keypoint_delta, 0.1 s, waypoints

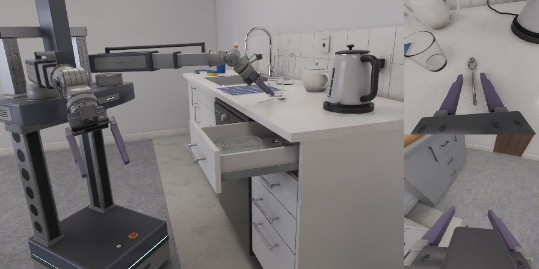R -224 246 620, 40 70 -59, -87 8 -49, 80. L 296 245 1409, 70 70 14, 19 0 -98, 41. Camera 428, -2 29 96, 100 6 0

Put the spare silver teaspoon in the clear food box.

R500500500501499499501499499 L500500500499500506501500494
